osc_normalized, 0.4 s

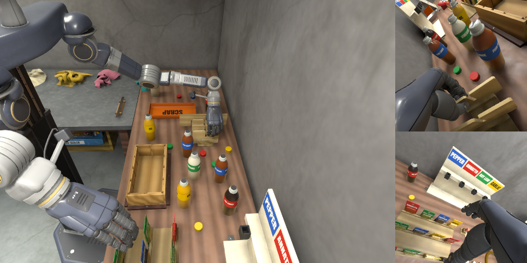R 430 -411 350, 0 0 -100, 100 0 0, 96, tips 15 -12 123, 21 106 124, 4 106 125, -13 107 122, -28 104 102. L 602 239 72, 0 0 -100, -20 98 0, 3, tips 15 -35 125, 21 -53 126, 4 -53 125, -13 -52 122, -28 -53 109. Base. Camera 636 -624 834, -8 75 -66, 99 14 4

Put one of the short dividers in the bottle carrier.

[0.000, 0.000, 0.000, 0.000, 0.000, 0.000, -1.00, 0.000, 0.000, 0.000, 0.000, 0.000, 0.000, 0.000, 0.000, 0.000, 0.000, 0.000, 0.000, 0.000, 0.000, 0.000, 0.003, 0.002, 0.024, 0.000, 0.000, 0.000, 1.00, 0.006, -0.075, -0.022, 0.001, 0.008, -0.011, 0.000, 0.019, -0.006, 0.000, 0.006, -0.002, 0.005, 0.015, 0.000, 0.000, 0.000, 0.000]
